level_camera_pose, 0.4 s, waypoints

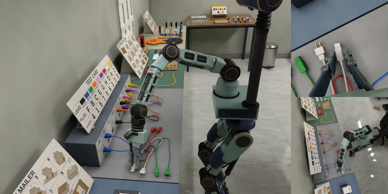R -120 942 988, -14 92 -36, -94 -1 34, 20. Base. Camera 968, -3 48 87, 100 7 0
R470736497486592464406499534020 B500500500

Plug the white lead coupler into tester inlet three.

R470718502480591465412499548000
